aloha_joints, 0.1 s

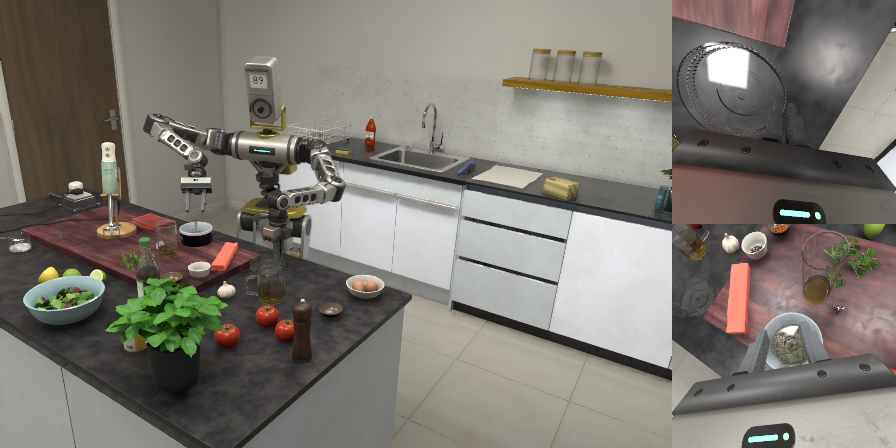R joints 118 41 -120 118 -120 48 72, 514 -105 161, 64 24 -73, 34 -94 0, 44. L joints 72 32 -68 66 -109 95 -78, 559 239 38, 0 0 -100, -95 31 0, 6. Torso joints 474. Base. Camera 2198 851 831, -91 -22 -36, -25 97 3
[1.258, 0.566, -1.186, 1.156, -1.900, 1.654, -1.365, 0.06, 2.054, 0.710, -2.103, 2.053, -2.091, 0.839, 1.263, 0.40, 0.474, 0.000, 0.000, 0.000]

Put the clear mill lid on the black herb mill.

[1.278, 0.566, -1.182, 1.159, -1.890, 1.678, -1.364, 0.00, 2.055, 0.711, -2.103, 2.054, -2.091, 0.839, 1.263, 0.40, 0.474, 0.000, 0.000, 0.000]
